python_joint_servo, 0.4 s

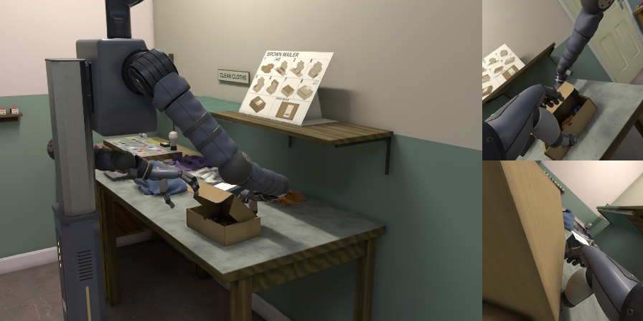R joints 33 24 -59 63 107 -58 -96, 459 -41 45, -4 34 -94, -12 93 34, 87, tips 15 -4 124, 21 98 125, 4 97 125, -12 98 122, -27 97 106. L joints -31 14 -65 119 -76 -50 62, 212 -68 159, 44 -16 -89, -83 31 -47, 73, tips 15 -3 124, 21 -91 126, 4 -91 125, -13 -91 122, -27 -89 109. Torso joints 829. Base. Camera -382 -1458 651, 49 84 -24, 86 -50 0
right.servo_j([0.583, 0.424, -1.032, 1.094, 1.872, -1.004, -1.668])
right.gripper.move(0.087)
right.move_thumb(0.015, -0.004, 0.124)
right.move_index(0.021, 0.098, 0.125)
right.move_middle(0.004, 0.097, 0.125)
right.move_ring(-0.012, 0.098, 0.122)
right.move_little(-0.027, 0.097, 0.106)
left.servo_j([-0.547, 0.245, -1.134, 2.076, -1.325, -0.867, 1.083])
left.gripper.move(0.073)
left.move_thumb(0.015, -0.003, 0.124)
left.move_index(0.021, -0.091, 0.126)
left.move_middle(0.004, -0.091, 0.125)
left.move_ring(-0.013, -0.091, 0.122)
left.move_little(-0.027, -0.089, 0.109)
torso.move(0.829)
base.move(0.000, 0.000, 0.000)

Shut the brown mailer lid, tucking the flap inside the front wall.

right.servo_j([0.584, 0.421, -1.032, 1.090, 1.873, -1.006, -1.670])
right.move_little(-0.027, 0.099, 0.106)
left.servo_j([-0.440, 0.209, -1.064, 2.228, -0.899, -1.000, 0.705])
left.gripper.move(0.062)
left.move_thumb(0.015, -0.009, 0.124)
left.move_index(0.021, -0.087, 0.126)
left.move_middle(0.004, -0.086, 0.125)
left.move_ring(-0.013, -0.086, 0.122)
left.move_little(-0.028, -0.087, 0.109)
